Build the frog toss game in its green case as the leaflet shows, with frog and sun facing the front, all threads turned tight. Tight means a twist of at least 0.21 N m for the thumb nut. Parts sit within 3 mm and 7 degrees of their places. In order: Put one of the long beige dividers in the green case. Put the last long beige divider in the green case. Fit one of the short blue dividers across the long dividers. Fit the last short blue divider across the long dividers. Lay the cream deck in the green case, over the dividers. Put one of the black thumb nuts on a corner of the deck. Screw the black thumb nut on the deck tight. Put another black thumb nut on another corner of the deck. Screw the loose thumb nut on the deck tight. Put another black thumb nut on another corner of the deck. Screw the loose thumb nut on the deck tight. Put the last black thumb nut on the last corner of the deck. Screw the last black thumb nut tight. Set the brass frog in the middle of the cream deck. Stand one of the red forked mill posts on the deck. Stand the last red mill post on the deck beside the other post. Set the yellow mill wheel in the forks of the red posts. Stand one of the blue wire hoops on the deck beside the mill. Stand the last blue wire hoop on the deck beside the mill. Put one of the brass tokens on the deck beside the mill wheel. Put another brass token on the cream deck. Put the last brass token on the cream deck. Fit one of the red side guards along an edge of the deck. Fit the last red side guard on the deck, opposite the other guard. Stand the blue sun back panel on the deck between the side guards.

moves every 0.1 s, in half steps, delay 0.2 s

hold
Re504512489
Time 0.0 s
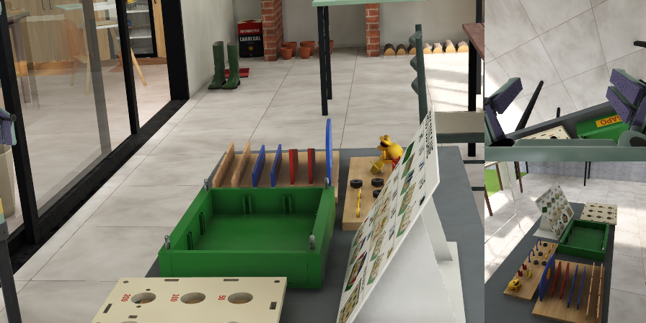C516 R370594611500600500556500583120e284561619

Re509530476
Re515546465
Re513538472
hold
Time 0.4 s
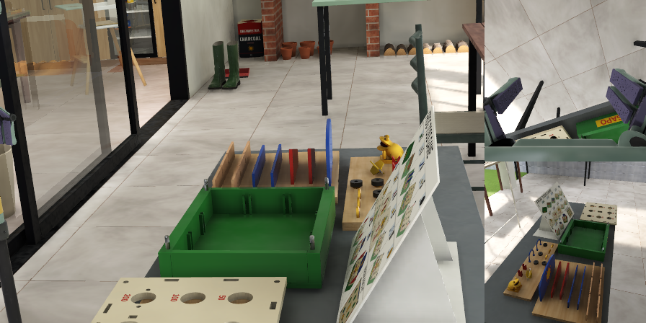C516 R370594611500600500556500583120e285564617

hold
hold
B503500503
B512501510
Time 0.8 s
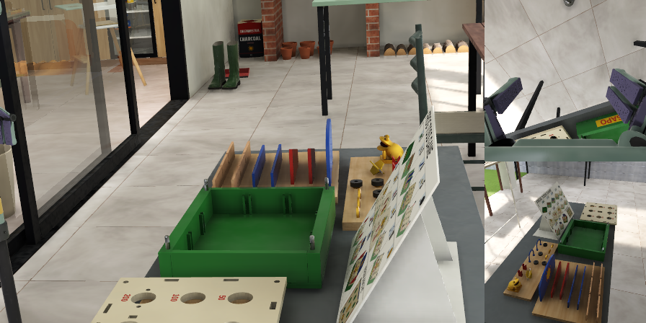C516 R370594611500600500556500583120e287569613

B524503519
B537505529
B547507538
B556509545
